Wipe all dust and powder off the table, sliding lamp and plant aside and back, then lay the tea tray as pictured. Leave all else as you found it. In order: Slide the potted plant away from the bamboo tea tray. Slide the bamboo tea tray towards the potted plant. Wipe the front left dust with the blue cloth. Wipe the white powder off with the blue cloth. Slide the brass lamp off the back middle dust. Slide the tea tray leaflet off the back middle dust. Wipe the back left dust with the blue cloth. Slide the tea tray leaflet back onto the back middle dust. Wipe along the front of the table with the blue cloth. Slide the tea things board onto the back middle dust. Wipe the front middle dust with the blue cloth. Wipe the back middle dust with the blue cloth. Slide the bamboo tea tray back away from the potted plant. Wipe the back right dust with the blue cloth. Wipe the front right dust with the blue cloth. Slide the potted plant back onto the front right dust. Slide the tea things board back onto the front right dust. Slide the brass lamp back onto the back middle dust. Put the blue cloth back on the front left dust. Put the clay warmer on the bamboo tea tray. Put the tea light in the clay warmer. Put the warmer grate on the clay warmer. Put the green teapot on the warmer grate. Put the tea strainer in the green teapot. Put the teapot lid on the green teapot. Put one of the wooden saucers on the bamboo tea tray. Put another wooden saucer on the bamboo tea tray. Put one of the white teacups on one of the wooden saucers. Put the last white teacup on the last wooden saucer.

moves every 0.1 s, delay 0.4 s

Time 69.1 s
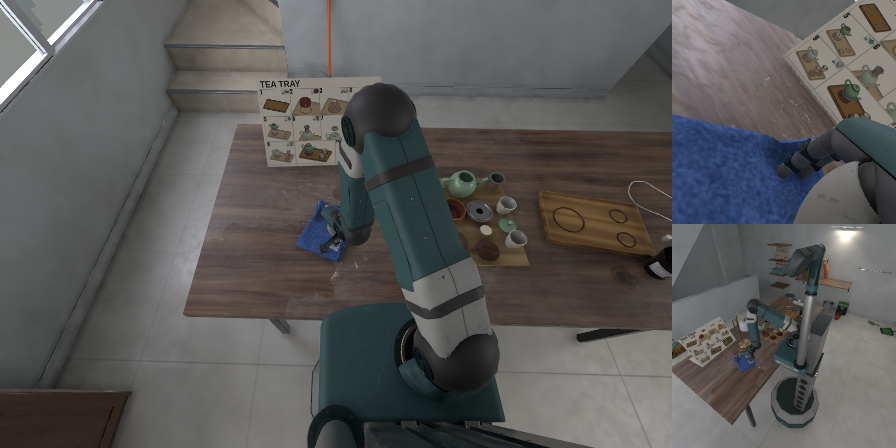C560 R498705367496600509463490593094t519491622i521592627m502608625e514568331 E500560

R476503510491494497500i500502499
R457503508493490497500m501499500
R447503505497488499500i501503499
R442503503499487499500i501501500
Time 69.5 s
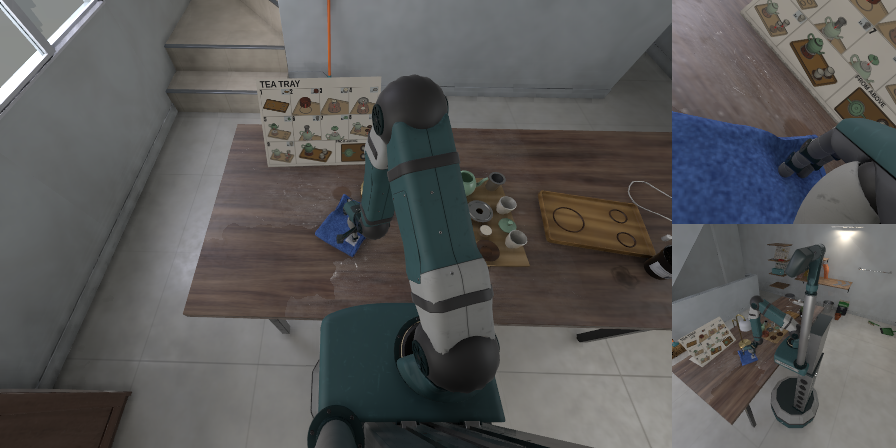C560 R512706371498600504477495597094t518491622i520594627m503607625e525567334 E500560

R440504502499487500500m502498501
R439504501498488500500t501501500
R439503501498489500500i502500500
R439503501498489500500
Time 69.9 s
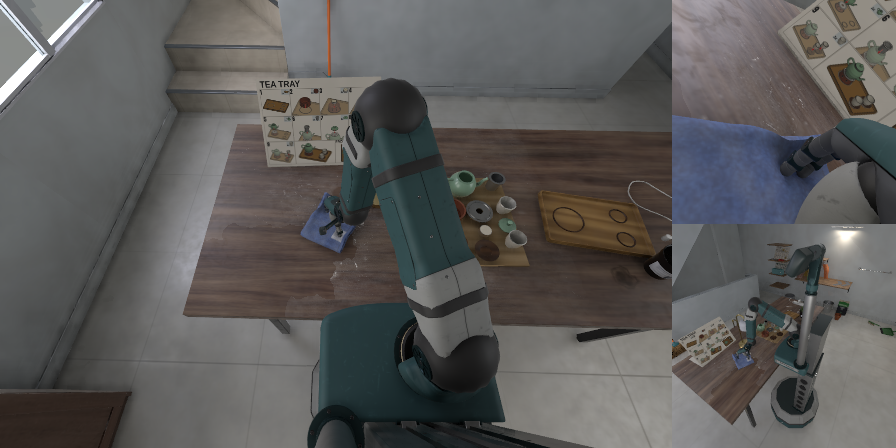C560 R492706374501600498460502592095t515491622i520596626m503607625e515567331 E500560

R439504501499490500500
R439504501499490500500m501499501
R439504501498491499500t501500500
R439503500498491499500
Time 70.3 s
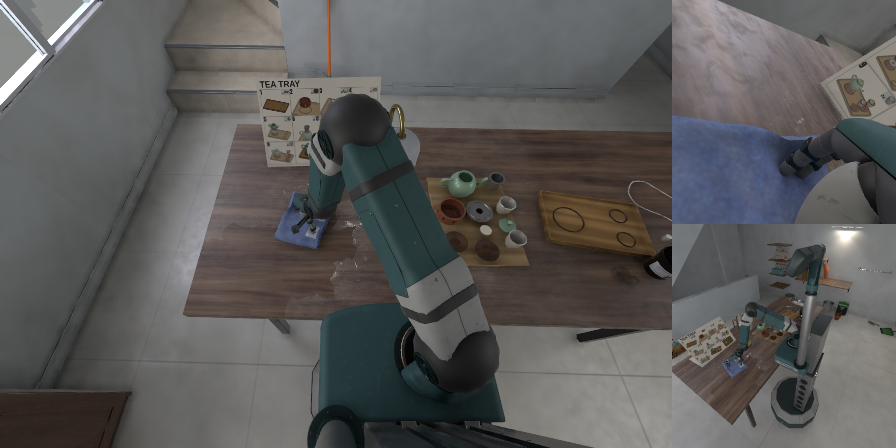C560 R468706376502600498446502584093t516492622i521594626m504606625e503571327 E500560

R439504500499492500500m501500501
R439504500499492500500t501501501i500500501
R440504500499493499500
R440504500499493499500t501501500m501501500
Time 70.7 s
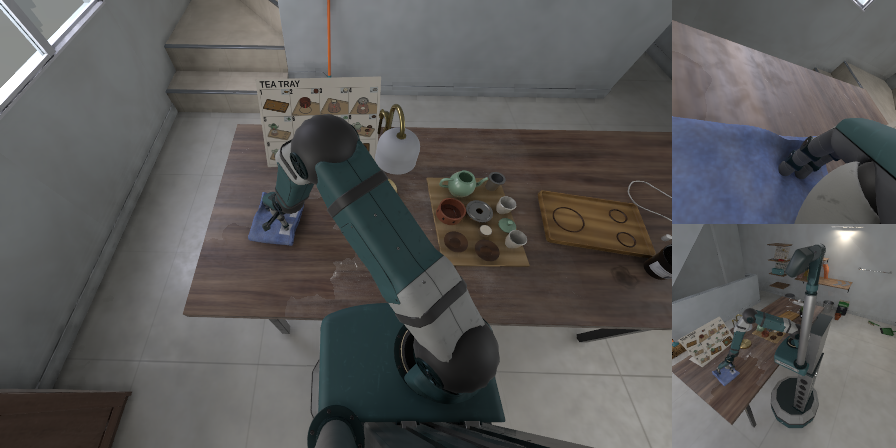C560 R444706378502600498436503577093t516491622i521594626m504605626e493577324 E500560

R443504496499493499500t501501500
R455505482499493499500i500502499
R469505467499493500500i500503499
R484505463499494500500t501500500i500503499
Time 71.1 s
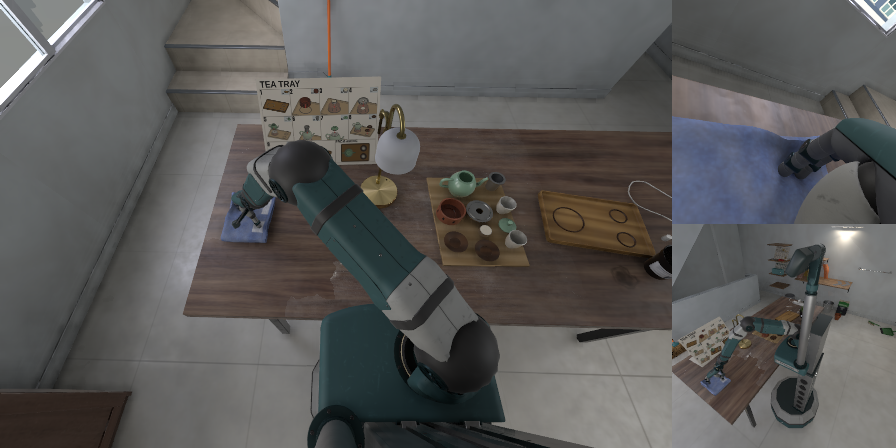C560 R420706380502600499428503570093t517492623i521594627m504606626e485587321 E500560

R494504468499496499500i501502499
R498504480
R499504490m501497500
Ri500498501m501496500
